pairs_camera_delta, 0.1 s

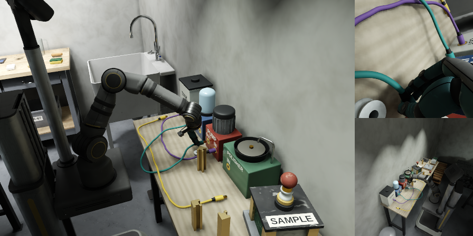R 86 111 1235, 39 84 38, -30 -27 91, 12, tips 13 27 105, 18 50 105, 4 52 105. Base. Camera 766, -5 -87 -50

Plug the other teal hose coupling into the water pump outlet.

position x=+2 y=-1 z=-1 rotation rx=-0.5 ry=-2.0 rz=+0.6 grip=-12 thumb thumb_x=+7 thumb_y=+18 thumb_z=-6 index index_x=-1 index_y=-11 index_z=-4 middle middle_x=+0 middle_y=-6 middle_z=-2 | base forward=+0 left=+0 turn_left=+0.0
